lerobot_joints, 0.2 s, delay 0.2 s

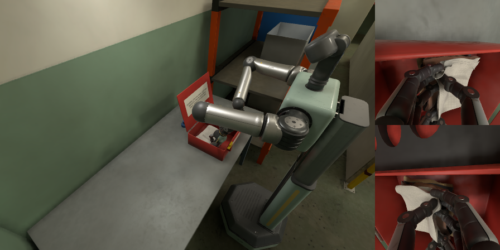R joints 92 13 -128 117 -57 -36 9, 442 -65 68, 37 3 -93, -93 -1 -37, 1, tips 0 -8 143, 23 -5 143, 0 11 147, -23 -4 145. L joints 91 15 -127 117 -57 -37 6, 445 65 67, 37 -4 -93, 93 -1 37, 2, tips 0 11 143, 23 2 143, 0 -8 147, -23 4 145. Torso joints 816. Base. Camera 113 839 1016, 43 -59 -69, -81 -58 -1
{"right_j1.pos": 91.8, "right_j2.pos": 13.4, "right_j3.pos": -127.5, "right_j4.pos": 117.2, "right_j5.pos": -57.5, "right_j6.pos": -36.4, "right_j7.pos": 9.0, "right_grip.pos": 0, "right_thumb_x.pos": 0.0, "right_thumb_y.pos": -7.7, "right_thumb_z.pos": 142.7, "right_index_x.pos": 23.0, "right_index_y.pos": -4.9, "right_index_z.pos": 142.6, "right_middle_x.pos": 0.0, "right_middle_y.pos": 10.6, "right_middle_z.pos": 147.2, "right_ring_x.pos": -23.0, "right_ring_y.pos": -4.2, "right_ring_z.pos": 145.0, "left_j1.pos": 91.1, "left_j2.pos": 14.8, "left_j3.pos": -126.8, "left_j4.pos": 117.0, "left_j5.pos": -56.9, "left_j6.pos": -36.8, "left_j7.pos": 6.4, "left_grip.pos": 1, "left_thumb_x.pos": 0.0, "left_thumb_y.pos": 11.0, "left_thumb_z.pos": 142.9, "left_index_x.pos": 23.0, "left_index_y.pos": 2.4, "left_index_z.pos": 143.2, "left_middle_x.pos": 0.0, "left_middle_y.pos": -8.4, "left_middle_z.pos": 147.3, "left_ring_x.pos": -23.0, "left_ring_y.pos": 3.8, "left_ring_z.pos": 145.0, "t1.pos": 815.9, "forward.pos": 0.0, "left.pos": 0.0, "turn_left.pos": 0.0}

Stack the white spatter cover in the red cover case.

{"right_j1.pos": 91.1, "right_j2.pos": 13.2, "right_j3.pos": -127.9, "right_j4.pos": 117.2, "right_j5.pos": -57.3, "right_j6.pos": -37.2, "right_j7.pos": 9.2, "right_grip.pos": 0, "right_thumb_x.pos": 0.0, "right_thumb_y.pos": 3.6, "right_thumb_z.pos": 136.9, "right_index_x.pos": 23.0, "right_index_y.pos": -4.5, "right_index_z.pos": 142.6, "right_middle_x.pos": 0.0, "right_middle_y.pos": -0.7, "right_middle_z.pos": 142.8, "right_ring_x.pos": -23.0, "right_ring_y.pos": -9.1, "right_ring_z.pos": 142.5, "left_j1.pos": 90.4, "left_j2.pos": 14.7, "left_j3.pos": -127.0, "left_j4.pos": 117.1, "left_j5.pos": -56.9, "left_j6.pos": -37.6, "left_j7.pos": 6.6, "left_grip.pos": 0, "left_thumb_x.pos": 0.0, "left_thumb_y.pos": 0.0, "left_thumb_z.pos": 137.1, "left_index_x.pos": 23.0, "left_index_y.pos": 1.8, "left_index_z.pos": 142.6, "left_middle_x.pos": 0.0, "left_middle_y.pos": 3.0, "left_middle_z.pos": 142.7, "left_ring_x.pos": -23.0, "left_ring_y.pos": 9.3, "left_ring_z.pos": 141.8, "t1.pos": 816.9, "forward.pos": 0.0, "left.pos": 0.2, "turn_left.pos": 0.0}
